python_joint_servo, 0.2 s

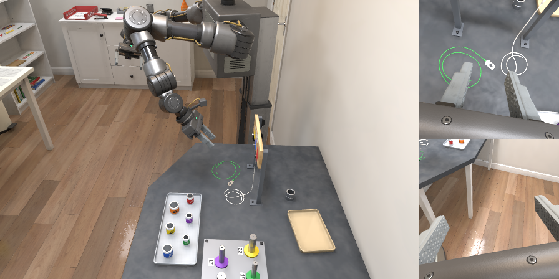R joints 61 52 -62 106 -46 22 -140, 519 -140 277, 7 90 -42, 95 7 30, 110. L joints 105 -8 130 128 22 24 137, 221 473 197, -65 20 -73, 30 95 -1, 43. Torso joints 803. Camera 409 1380 877, -16 -79 -59, -98 20 0
right.servo_j([1.069, 0.901, -1.075, 1.858, -0.795, 0.388, -2.437])
right.gripper.move(0.110)
left.servo_j([1.835, -0.133, 2.275, 2.235, 0.389, 0.420, 2.391])
left.gripper.move(0.043)
torso.move(0.803)

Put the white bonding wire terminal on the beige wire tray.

right.servo_j([1.069, 0.900, -1.075, 1.859, -0.796, 0.388, -2.436])
left.servo_j([1.765, -0.049, 2.218, 2.197, 0.330, 0.435, 2.311])
left.gripper.move(0.039)
